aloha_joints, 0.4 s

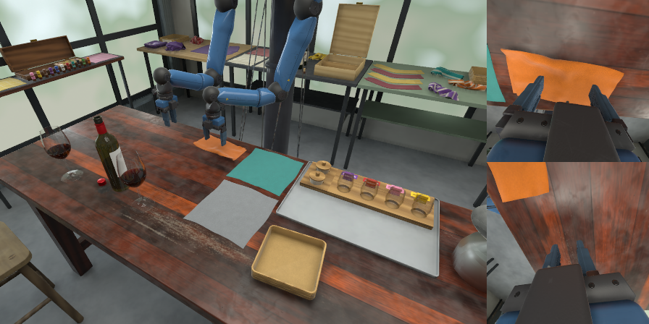R joints 2 15 98 0 -113 -97, 517 -232 113, 0 0 -100, 100 9 0, 34. L joints -33 12 91 0 -103 35, 442 -17 50, 0 0 -100, 4 -100 0, 90. Torso joints 721. Base. Camera 1246 762 724, -64 -49 -59, -60 80 -1
[-0.573, 0.212, 1.586, -0.003, -1.798, 0.608, 0.96, 0.038, 0.266, 1.709, 0.001, -1.975, -1.695, 0.37, 0.721, 0.000, 0.000, 0.000]

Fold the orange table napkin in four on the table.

[-0.568, 0.198, 1.529, -0.002, -1.728, 0.588, 0.96, 0.037, 0.265, 1.710, 0.000, -1.975, -1.695, 0.37, 0.721, 0.000, 0.000, 0.000]
